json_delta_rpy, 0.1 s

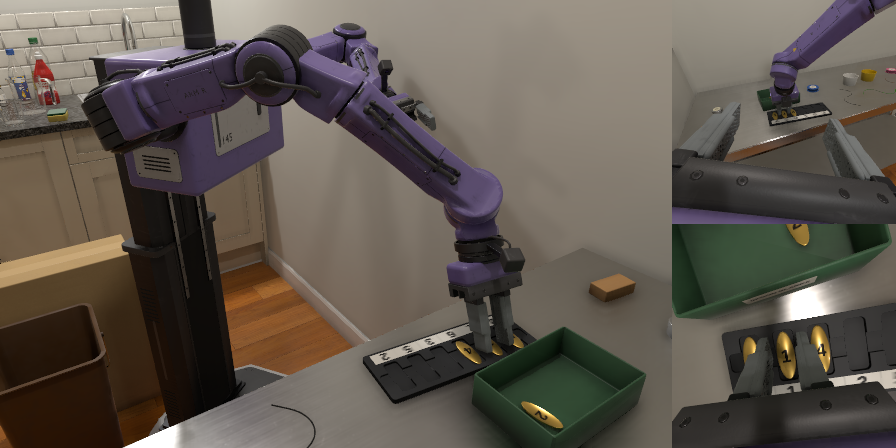R 675 -211 21, 28 -25 -93, -67 -74 0, 27. L 446 85 241, 58 -80 -13, -80 -54 -25, 94. Camera 714 -847 501, -37 82 -43, 92 40 -3

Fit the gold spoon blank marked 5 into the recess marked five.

{"right": {"position": {"x": -0.4, "y": -0.8, "z": 4.8}, "grip": 0.36}}
